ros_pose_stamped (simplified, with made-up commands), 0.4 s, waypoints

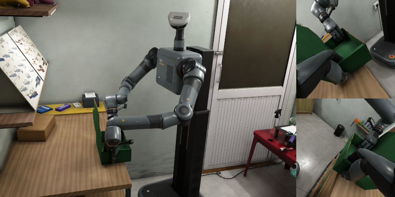R 455 24 33, 1 0 -100, 20 98 0, 5, tips 16 37 123, 24 57 124, 6 59 124, -14 59 121. L 554 242 24, 0 -2 -100, 17 99 -2, 5, tips 17 -37 123, 25 -59 124, 6 -58 125, -14 -59 121. Base. Camera 962 1408 807, -43 -84 -34, -90 44 4
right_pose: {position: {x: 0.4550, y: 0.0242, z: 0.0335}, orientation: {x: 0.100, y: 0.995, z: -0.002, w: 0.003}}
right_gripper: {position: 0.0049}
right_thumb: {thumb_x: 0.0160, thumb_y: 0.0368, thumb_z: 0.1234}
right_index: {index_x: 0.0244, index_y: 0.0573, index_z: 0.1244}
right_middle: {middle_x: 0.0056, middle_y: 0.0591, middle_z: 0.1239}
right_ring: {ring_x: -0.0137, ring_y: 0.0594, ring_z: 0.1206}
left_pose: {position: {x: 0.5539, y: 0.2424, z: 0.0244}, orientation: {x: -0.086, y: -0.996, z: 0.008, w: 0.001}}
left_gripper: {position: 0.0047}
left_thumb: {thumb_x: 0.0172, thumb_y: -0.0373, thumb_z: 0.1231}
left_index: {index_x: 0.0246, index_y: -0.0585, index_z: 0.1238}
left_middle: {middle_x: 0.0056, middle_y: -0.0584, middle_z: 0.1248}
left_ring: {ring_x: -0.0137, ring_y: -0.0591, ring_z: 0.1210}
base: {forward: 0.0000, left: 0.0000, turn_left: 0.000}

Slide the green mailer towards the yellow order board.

right_pose: {position: {x: 0.4589, y: 0.0245, z: 0.0316}, orientation: {x: 0.101, y: 0.995, z: -0.002, w: 0.002}}
right_gripper: {position: 0.0004}
right_thumb: {thumb_x: 0.0170, thumb_y: 0.0508, thumb_z: 0.1184}
right_index: {index_x: 0.0235, index_y: 0.0479, index_z: 0.1214}
right_middle: {middle_x: 0.0056, middle_y: 0.0559, middle_z: 0.1226}
right_ring: {ring_x: -0.0137, ring_y: 0.0584, ring_z: 0.1206}
left_pose: {position: {x: 0.5584, y: 0.2412, z: 0.0216}, orientation: {x: -0.085, y: -0.996, z: 0.008, w: 0.003}}
left_gripper: {position: 0.0002}
left_thumb: {thumb_x: 0.0188, thumb_y: -0.0494, thumb_z: 0.1181}
left_index: {index_x: 0.0246, index_y: -0.0533, index_z: 0.1218}
left_middle: {middle_x: 0.0056, middle_y: -0.0537, middle_z: 0.1225}
left_ring: {ring_x: -0.0137, ring_y: -0.0584, ring_z: 0.1205}
base: {forward: 0.0813, left: -0.0019, turn_left: -0.051}
